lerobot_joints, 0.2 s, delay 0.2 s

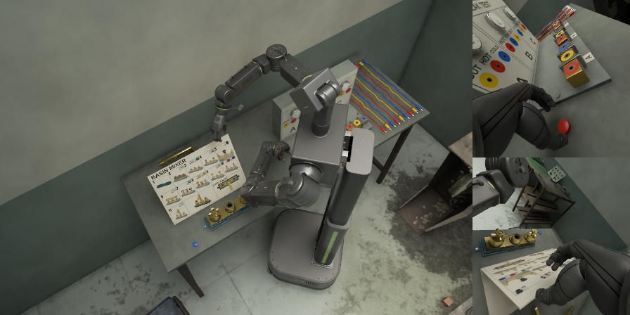R joints 83 49 -89 108 98 -53 -24, 478 -98 309, -1 -1 -100, 22 98 -1, 39, tips 13 13 105, 20 65 105, 5 65 105, -8 34 55, -18 33 50. L joints 42 -6 -103 79 58 -43 -26, 211 -216 44, 0 -1 -100, 40 92 -1, 46, tips 13 -10 105, 20 -69 105, 5 -69 105, -8 -34 56, -18 -33 50. Torso joints 922. Base. Camera 57 791 1692, 20 -49 -85, -96 -26 -8
{"right_j1.pos": 82.8, "right_j2.pos": 49.5, "right_j3.pos": -88.9, "right_j4.pos": 107.7, "right_j5.pos": 98.4, "right_j6.pos": -53.3, "right_j7.pos": -24.1, "right_grip.pos": 49, "right_thumb_x.pos": 12.6, "right_thumb_y.pos": 13.4, "right_thumb_z.pos": 104.7, "right_index_x.pos": 19.9, "right_index_y.pos": 65.5, "right_index_z.pos": 105.2, "right_middle_x.pos": 5.5, "right_middle_y.pos": 65.1, "right_middle_z.pos": 105.2, "right_ring_x.pos": -8.0, "right_ring_y.pos": 33.7, "right_ring_z.pos": 55.1, "right_little_x.pos": -17.9, "right_little_y.pos": 32.7, "right_little_z.pos": 50.1, "left_j1.pos": 41.8, "left_j2.pos": -5.7, "left_j3.pos": -102.7, "left_j4.pos": 79.3, "left_j5.pos": 58.0, "left_j6.pos": -42.6, "left_j7.pos": -25.6, "left_grip.pos": 57, "left_thumb_x.pos": 12.6, "left_thumb_y.pos": -10.1, "left_thumb_z.pos": 104.5, "left_index_x.pos": 19.9, "left_index_y.pos": -68.7, "left_index_z.pos": 105.3, "left_middle_x.pos": 5.4, "left_middle_y.pos": -68.9, "left_middle_z.pos": 105.4, "left_ring_x.pos": -8.0, "left_ring_y.pos": -33.8, "left_ring_z.pos": 55.7, "left_little_x.pos": -17.9, "left_little_y.pos": -32.8, "left_little_z.pos": 49.9, "t1.pos": 921.8, "forward.pos": 0.0, "left.pos": 0.0, "turn_left.pos": 0.0}

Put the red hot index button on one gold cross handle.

{"right_j1.pos": 82.8, "right_j2.pos": 49.4, "right_j3.pos": -88.9, "right_j4.pos": 107.7, "right_j5.pos": 98.4, "right_j6.pos": -53.3, "right_j7.pos": -24.0, "right_grip.pos": 49, "right_thumb_x.pos": 13.2, "right_thumb_y.pos": 13.1, "right_thumb_z.pos": 104.9, "right_index_x.pos": 19.2, "right_index_y.pos": 65.6, "right_index_z.pos": 104.9, "right_middle_x.pos": 5.5, "right_middle_y.pos": 65.7, "right_middle_z.pos": 105.3, "right_ring_x.pos": -8.1, "right_ring_y.pos": 33.6, "right_ring_z.pos": 55.0, "right_little_x.pos": -18.0, "right_little_y.pos": 32.8, "right_little_z.pos": 49.6, "left_j1.pos": 41.4, "left_j2.pos": -5.9, "left_j3.pos": -102.9, "left_j4.pos": 78.2, "left_j5.pos": 58.5, "left_j6.pos": -41.9, "left_j7.pos": -26.6, "left_grip.pos": 50, "left_thumb_x.pos": 12.6, "left_thumb_y.pos": -15.0, "left_thumb_z.pos": 104.5, "left_index_x.pos": 20.0, "left_index_y.pos": -63.7, "left_index_z.pos": 105.3, "left_middle_x.pos": 5.4, "left_middle_y.pos": -63.9, "left_middle_z.pos": 105.4, "left_ring_x.pos": -8.1, "left_ring_y.pos": -33.6, "left_ring_z.pos": 54.9, "left_little_x.pos": -17.7, "left_little_y.pos": -32.8, "left_little_z.pos": 50.0, "t1.pos": 921.8, "forward.pos": 0.0, "left.pos": 0.0, "turn_left.pos": 0.0}
